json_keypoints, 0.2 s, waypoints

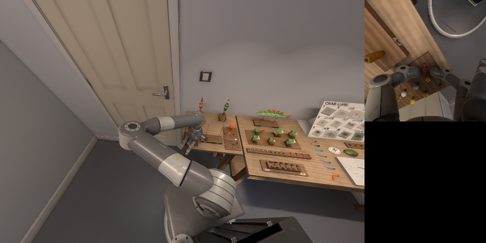R 458 -101 19, 0 0 -100, -48 88 0, 22, tips 0 -24 158, 30 125 157, 0 22 160, -30 125 157. Camera 13 135 869, 61 -18 -77, -29 -96 0
{"arm": {"points": [458.4, -100.6, 138.9, 468.5, -119.3, 19.0, 448.4, -82.4, 18.9], "thumb": [0.0, -23.8, 158.1], "index": [30.3, 124.7, 157.0], "middle": [0.0, 21.5, 160.1], "ring": [-30.3, 125.1, 156.6]}}

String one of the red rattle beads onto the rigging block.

{"arm": {"points": [458.2, -101.4, 136.8, 468.3, -120.2, 16.9, 448.2, -83.3, 16.8], "thumb": [0.0, -24.5, 158.0], "index": [30.3, 124.1, 156.7], "middle": [0.0, 21.1, 160.3], "ring": [-30.3, 125.1, 156.4]}}
